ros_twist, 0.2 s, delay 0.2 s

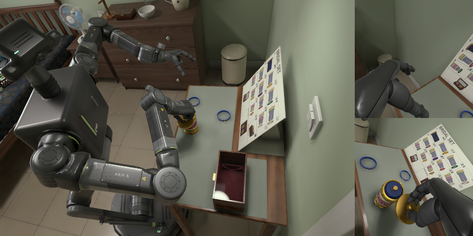R 385 64 168, 0 0 -100, 93 38 0, 13, tips 14 31 124, 25 57 125, 7 60 125, -10 43 56, -22 42 51. L 441 375 202, 58 -35 -74, -58 -81 -8, 95, tips 15 8 124, 24 -101 126, 6 -102 125, -10 -40 66, -21 -39 60. Camera 430 -557 915, -8 64 -76, 98 -9 -18

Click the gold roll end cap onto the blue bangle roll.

right_twist: {linear: {x: -0.001, y: -0.001, z: 0.000}, angular: {x: 0.00, y: 0.00, z: 0.00}}
right_gripper: {position: 0.000}
right_thumb: {thumb_x: 0.000, thumb_y: 0.005, thumb_z: -0.005}
right_index: {index_x: 0.000, index_y: 0.000, index_z: 0.000}
right_middle: {middle_x: 0.000, middle_y: -0.005, middle_z: -0.005}
right_ring: {ring_x: 0.000, ring_y: 0.000, ring_z: 0.000}
right_little: {little_x: 0.000, little_y: 0.000, little_z: 0.000}
left_twist: {linear: {x: 0.001, y: -0.002, z: 0.001}, angular: {x: 0.00, y: 0.00, z: 0.00}}
left_gripper: {position: 0.094}
left_thumb: {thumb_x: 0.000, thumb_y: 0.000, thumb_z: 0.000}
left_index: {index_x: 0.000, index_y: 0.000, index_z: 0.000}
left_middle: {middle_x: 0.000, middle_y: 0.000, middle_z: 0.000}
left_ring: {ring_x: 0.000, ring_y: 0.000, ring_z: 0.000}
left_little: {little_x: 0.000, little_y: 0.000, little_z: 0.000}
